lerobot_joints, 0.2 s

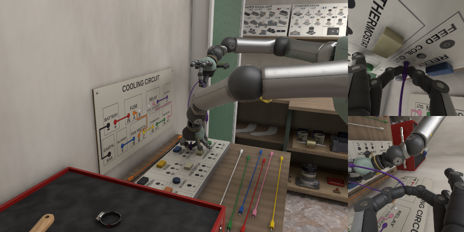R joints 98 54 -95 90 -32 45 71, 627 -111 343, 10 90 -42, 5 41 91, 0, tips 0 -11 130, 23 78 145, 0 3 133, -23 78 145. L joints 87 11 -113 71 -30 8 5, 656 -99 52, 22 -55 -80, 88 47 -9, 3, tips 0 10 144, 23 -84 143, 0 -11 146, -23 -78 145. Torso joints 726. Base. Camera 381 1024 544, 29 -91 -29, -95 -30 1
{"right_j1.pos": 98.2, "right_j2.pos": 53.7, "right_j3.pos": -95.2, "right_j4.pos": 89.9, "right_j5.pos": -31.8, "right_j6.pos": 44.9, "right_j7.pos": 71.1, "right_grip.pos": 0, "right_thumb_x.pos": 0.0, "right_thumb_y.pos": -10.6, "right_thumb_z.pos": 130.0, "right_index_x.pos": 23.0, "right_index_y.pos": 77.7, "right_index_z.pos": 144.6, "right_middle_x.pos": 0.0, "right_middle_y.pos": 3.3, "right_middle_z.pos": 133.0, "right_ring_x.pos": -23.0, "right_ring_y.pos": 77.7, "right_ring_z.pos": 144.6, "left_j1.pos": 87.0, "left_j2.pos": 11.4, "left_j3.pos": -112.6, "left_j4.pos": 70.8, "left_j5.pos": -30.4, "left_j6.pos": 8.1, "left_j7.pos": 4.9, "left_grip.pos": 3, "left_thumb_x.pos": 0.0, "left_thumb_y.pos": 10.2, "left_thumb_z.pos": 143.6, "left_index_x.pos": 23.0, "left_index_y.pos": -83.7, "left_index_z.pos": 143.2, "left_middle_x.pos": 0.0, "left_middle_y.pos": -10.7, "left_middle_z.pos": 146.2, "left_ring_x.pos": -23.0, "left_ring_y.pos": -78.2, "left_ring_z.pos": 145.2, "t1.pos": 725.7, "forward.pos": 0.0, "left.pos": 0.0, "turn_left.pos": 0.0}

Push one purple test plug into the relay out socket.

{"right_j1.pos": 98.3, "right_j2.pos": 53.6, "right_j3.pos": -95.1, "right_j4.pos": 89.8, "right_j5.pos": -31.9, "right_j6.pos": 44.9, "right_j7.pos": 71.2, "right_grip.pos": 0, "right_thumb_x.pos": 0.0, "right_thumb_y.pos": -2.5, "right_thumb_z.pos": 124.6, "right_index_x.pos": 23.0, "right_index_y.pos": 77.7, "right_index_z.pos": 144.5, "right_middle_x.pos": 0.0, "right_middle_y.pos": -12.2, "right_middle_z.pos": 122.0, "right_ring_x.pos": -23.0, "right_ring_y.pos": 77.7, "right_ring_z.pos": 144.5, "left_j1.pos": 87.1, "left_j2.pos": 11.2, "left_j3.pos": -112.7, "left_j4.pos": 70.8, "left_j5.pos": -31.2, "left_j6.pos": 8.1, "left_j7.pos": 5.2, "left_grip.pos": 0, "left_thumb_x.pos": 0.0, "left_thumb_y.pos": -12.7, "left_thumb_z.pos": 130.5, "left_index_x.pos": 23.0, "left_index_y.pos": -88.6, "left_index_z.pos": 139.6, "left_middle_x.pos": 0.0, "left_middle_y.pos": 26.3, "left_middle_z.pos": 122.2, "left_ring_x.pos": -23.0, "left_ring_y.pos": -77.8, "left_ring_z.pos": 145.3, "t1.pos": 725.1, "forward.pos": 0.0, "left.pos": 0.0, "turn_left.pos": 0.0}
